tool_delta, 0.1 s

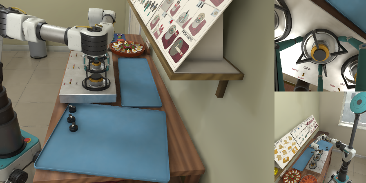R -194 585 1191, 0 100 0, 16 0 -99, 121, tips 0 -66 199, 59 35 199, -57 34 199. Base. Camera 665, 4 53 85, 100 -8 0

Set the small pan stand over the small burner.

R500500496500500500503t500498500i501501500m499501500
